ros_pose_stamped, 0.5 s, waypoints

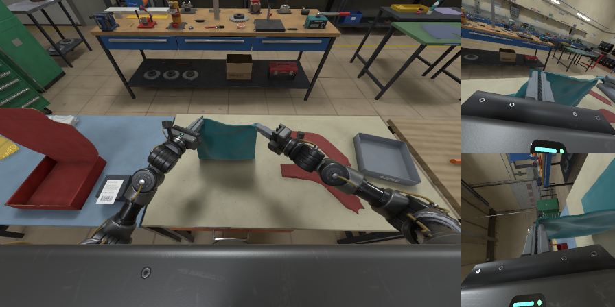R 555 -111 1118, 71 70 -4, 5 -12 -99, 3. L 586 123 1117, 89 -45 -7, -45 -89 4, 4. Base. Head 0 55. Camera 122 0 1562, 57 0 -82, 0 -100 0
right_pose: {position: {x: 0.5551, y: -0.1110, z: 1.1178}, orientation: {x: -0.682, y: 0.238, z: -0.307, w: 0.619}}
right_gripper: {position: 0.0026}
left_pose: {position: {x: 0.5862, y: 0.1235, z: 1.1167}, orientation: {x: 0.714, y: -0.155, z: 0.662, w: 0.169}}
left_gripper: {position: 0.0040}
base: {forward: 0.0000, left: 0.0000, turn_left: 0.000}
head: {pan: -0.001, tilt: 0.961}

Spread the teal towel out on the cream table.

right_pose: {position: {x: 0.4702, y: -0.1053, z: 1.0237}, orientation: {x: -0.709, y: 0.253, z: -0.357, w: 0.553}}
right_gripper: {position: 0.0033}
left_pose: {position: {x: 0.5221, y: 0.1233, z: 1.0237}, orientation: {x: 0.764, y: -0.177, z: 0.605, w: 0.139}}
left_gripper: {position: 0.0038}
